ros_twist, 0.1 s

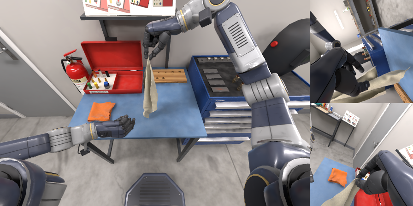R 493 23 1251, -9 38 -92, 15 92 37, 0, tips 14 40 124, 16 52 126, 6 45 63, -10 43 56, -22 42 51. L 362 112 1030, 84 -43 -33, 45 89 -3, 11, tips 15 -28 125, 15 -65 125, 6 -44 75, -10 -40 66, -22 -40 59. Base. Head 0 52. Camera 109 1 1470, 61 0 -79, 0 -100 0

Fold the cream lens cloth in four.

right_twist: {linear: {x: 0.003, y: -0.003, z: 0.001}, angular: {x: -0.23, y: -0.25, z: 0.46}}
right_gripper: {position: 0.000}
right_thumb: {thumb_x: 0.000, thumb_y: 0.000, thumb_z: 0.000}
right_index: {index_x: 0.000, index_y: 0.000, index_z: 0.000}
right_middle: {middle_x: 0.000, middle_y: 0.000, middle_z: 0.000}
right_ring: {ring_x: 0.000, ring_y: 0.000, ring_z: 0.000}
right_little: {little_x: 0.000, little_y: 0.000, little_z: 0.000}
left_twist: {linear: {x: -0.002, y: 0.012, z: 0.001}, angular: {x: 0.00, y: 0.00, z: -0.04}}
left_gripper: {position: 0.012}
left_thumb: {thumb_x: 0.000, thumb_y: 0.000, thumb_z: 0.000}
left_index: {index_x: 0.000, index_y: 0.000, index_z: 0.000}
left_middle: {middle_x: 0.000, middle_y: 0.000, middle_z: 0.000}
left_ring: {ring_x: 0.000, ring_y: 0.000, ring_z: 0.000}
left_little: {little_x: 0.000, little_y: 0.000, little_z: 0.000}
cmd_vel: {linear: {x: 0.000, y: 0.000}, angular: {z: 0.00}}
head: {pan: 0.00, tilt: 0.00}
